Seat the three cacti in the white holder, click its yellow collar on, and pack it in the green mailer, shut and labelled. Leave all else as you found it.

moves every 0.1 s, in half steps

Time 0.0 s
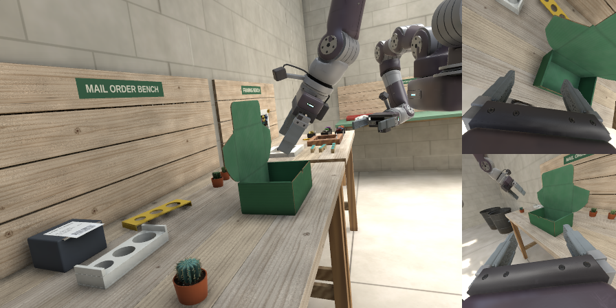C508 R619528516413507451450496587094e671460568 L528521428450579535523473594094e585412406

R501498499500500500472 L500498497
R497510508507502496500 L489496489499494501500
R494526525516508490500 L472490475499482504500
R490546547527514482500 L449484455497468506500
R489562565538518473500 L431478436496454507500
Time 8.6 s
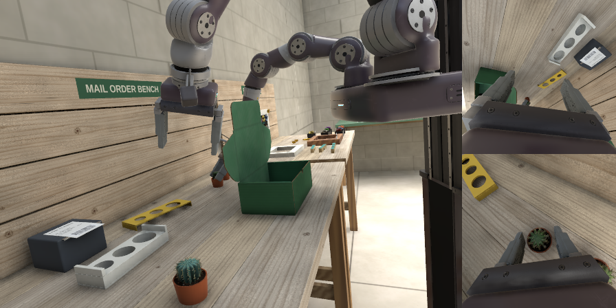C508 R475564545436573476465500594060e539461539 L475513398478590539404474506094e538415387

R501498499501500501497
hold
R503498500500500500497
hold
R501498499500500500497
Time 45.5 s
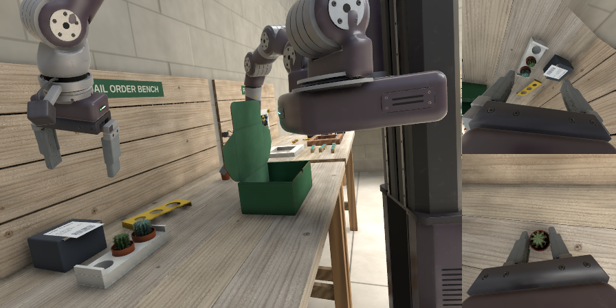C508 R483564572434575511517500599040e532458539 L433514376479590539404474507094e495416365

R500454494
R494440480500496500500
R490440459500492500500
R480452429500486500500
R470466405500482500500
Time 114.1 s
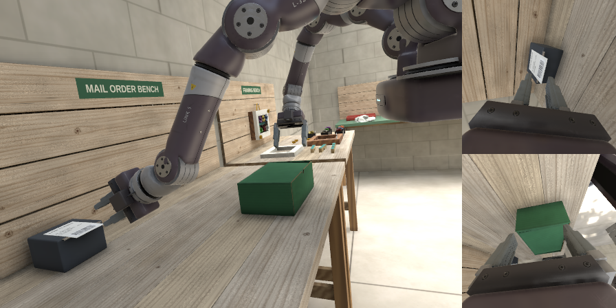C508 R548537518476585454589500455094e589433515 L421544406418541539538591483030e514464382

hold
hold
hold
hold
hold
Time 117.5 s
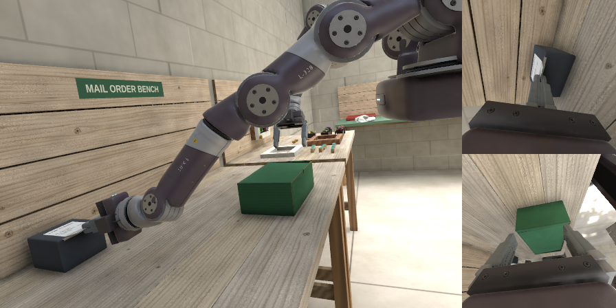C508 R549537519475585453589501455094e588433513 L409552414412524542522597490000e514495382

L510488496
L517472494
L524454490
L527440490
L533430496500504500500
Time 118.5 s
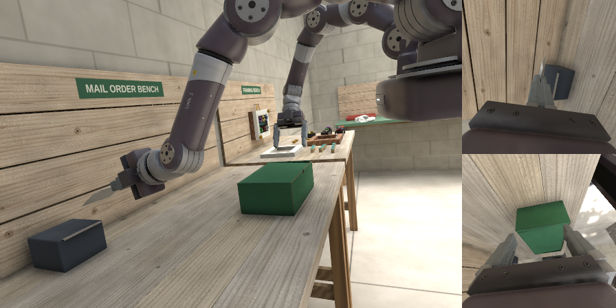C508 R549537519476585453589501455094e588433513 L430530419424529558522596482000e514457381

L586470552494538494500
L586470552494540494500
L586472552494540494500
L588474554494540494500
L589478552494540494500
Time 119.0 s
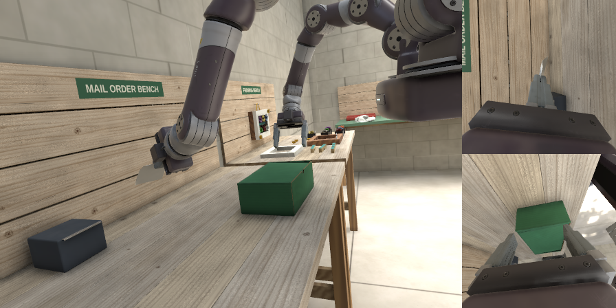C508 R549537519476585453589501455094e588433513 L453523433449536578518593469000e518444382

L590482551494538497500
L592484550494540497500
L592488550494540497500
L590492548493538499500
L592496550493538499500
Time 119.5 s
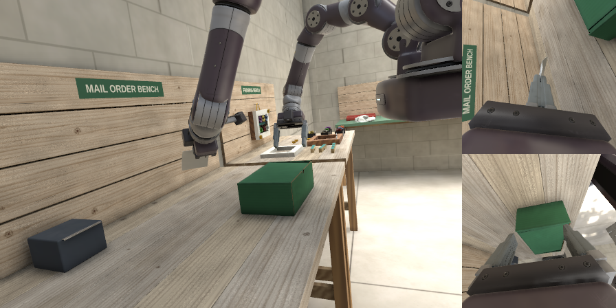C508 R549537519475585453589501455094e588433513 L477521447478543588508590458000e522436387

L592498547493540499500
L592502547493540499500
L592506547492540500500
L593508545492538500500
L592510544492538500500
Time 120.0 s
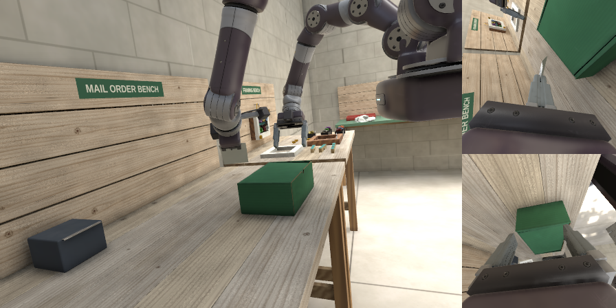C508 R549537520475585453589501455094e588433513 L501523459509550586493587451000e526433397

L592510544492538500500
L589510541493536499500
L582510537494534500500
L564508527496528501500
L544504518497518500500
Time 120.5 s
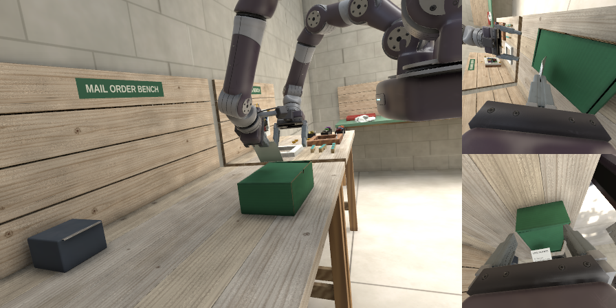C508 R549537520475585453589501455094e588433513 L523526470534555576477583450000e531434408

L524500507499510499500
L508498500
hold
hold
hold
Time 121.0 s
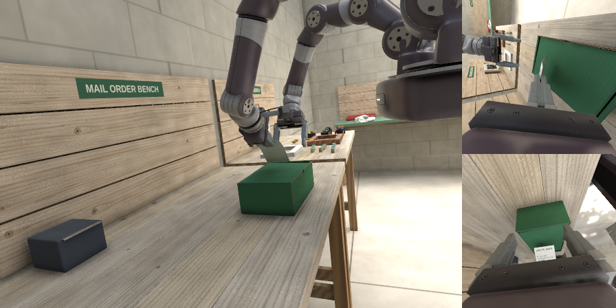C508 R549537520475585453589501455094e588433513 L526526471538556574475583450000e531434409

hold
L500498497
L499498496
hold
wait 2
R501518490500500500481 L511514506
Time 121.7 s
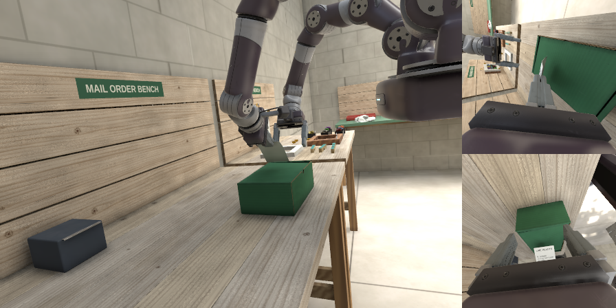C508 R549538520475585453589501455091e588433513 L526526471538556574475583450000e531434409

R503540483 L523528511
R501556482 L521536510499500501500
R500560477500502500500 L513538501
R500554475 L503538489
R496540476 L494534480
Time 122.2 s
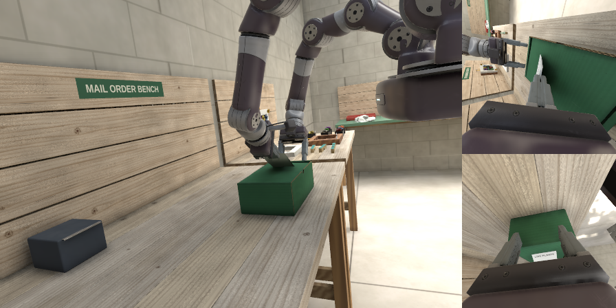C508 R549553514475585452589500454075e584443515 L529537472538556573475583450000e531441412

R494526477 L492534477
R493518479 L492534477
L494532483
R500500494 L496528487
L499518493
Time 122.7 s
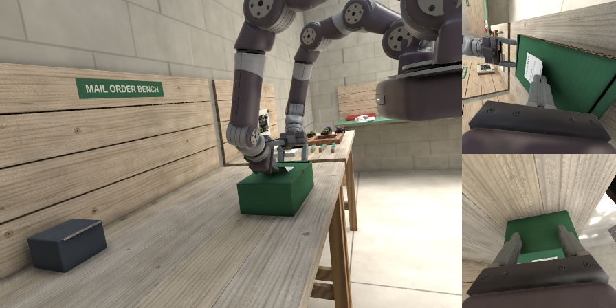C508 R548556511475585453589500454075e582446514 L527545468538556574475583450000e527449411

hold
hold
L501498496500500500500
hold
hold
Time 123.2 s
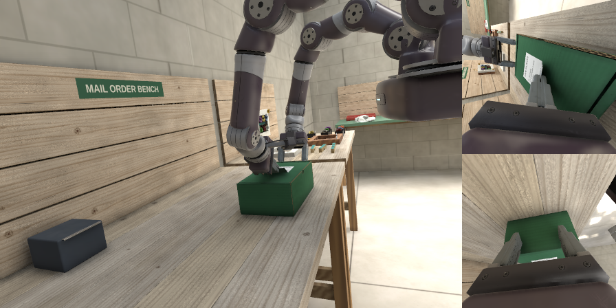C508 R548556511475585453589500454075e582446514 L527546468538556574474583450000e526450411

R500498497
hold
hold
R500498497 L501500496500500500513
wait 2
L501498499
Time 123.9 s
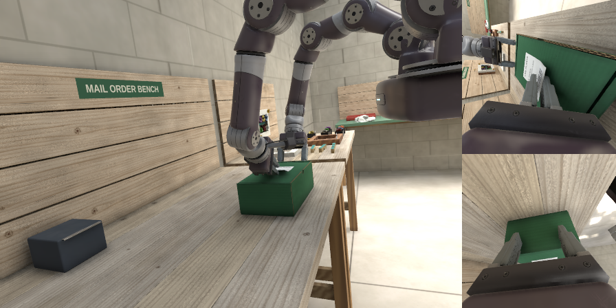C508 R547556511475585453589500454075e582446514 L527546468538556574474583451013e526450411

L501498496
L496496484
L489492472
R500496497 L487480473
L493474482499500501500
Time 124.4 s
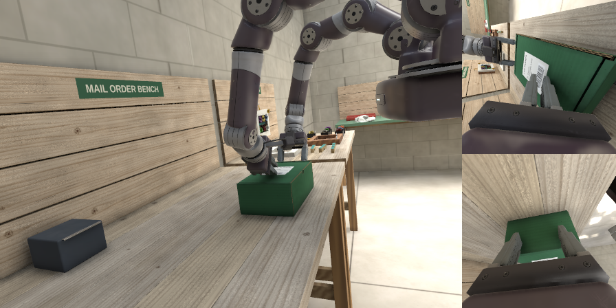C508 R547556511475585453589500454075e582446514 L525544464538556574474583450013e525448408

L504482504496500501500
L516498527492500503500
L520506534492500503500
L517506528492500503500
L510504516
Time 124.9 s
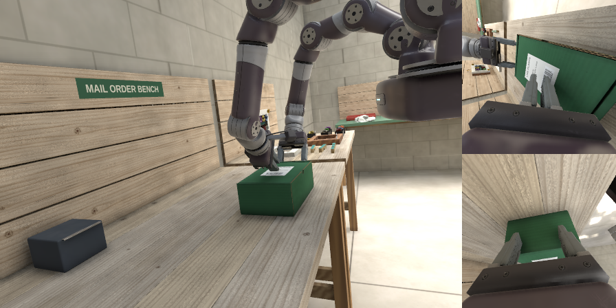C508 R547556511475585453589500454075e582446514 L528543470536561570473579445013e529445413

hold
hold
hold
hold
L501508501
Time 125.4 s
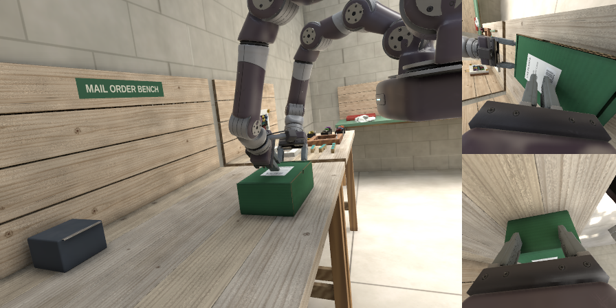C508 R547556511475585453589500454075e582446514 L528544470536562570472578445013e529445413

L500516503
L500512503
L501506499
hold
L501502499
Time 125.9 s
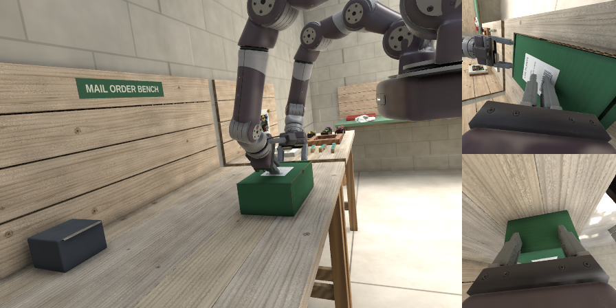C508 R547556511475585453589500454075e582446514 L528546471536562570472579445013e529447414

hold
L503500500
L507500510
L513502521
L517502528
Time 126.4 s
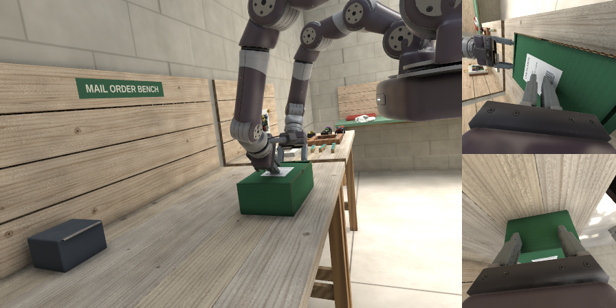C508 R547556511475585453589500454075e582446514 L529546473536562570472579445013e530447416

L518502530
L518502530
L518502527
L518502530
L518502530
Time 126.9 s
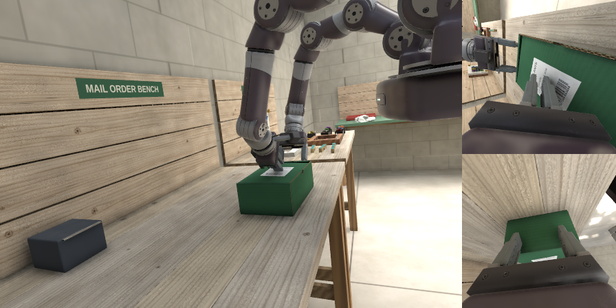C508 R547556511475585453589500454075e582446514 L532546481536562570472578444013e533448420

L518502530
L518502530
L518502530
L517500531
L516500530
